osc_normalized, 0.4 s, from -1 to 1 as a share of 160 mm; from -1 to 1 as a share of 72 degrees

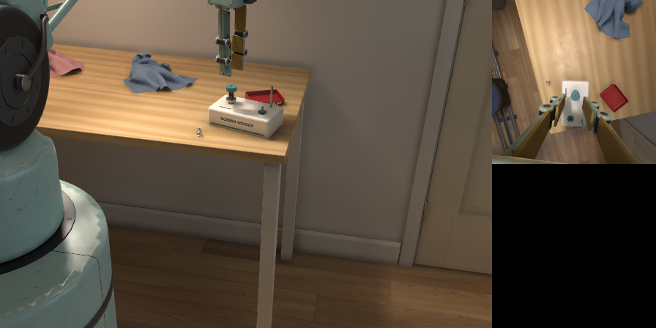R 1062 -72 171, 0 0 -100, 93 -37 0, 46. Camera -498 -382 768, 86 15 -49, 18 -98 3

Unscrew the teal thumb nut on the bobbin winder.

[0.018, -0.001, -0.174, 0.000, 0.004, -0.409, 0.47]
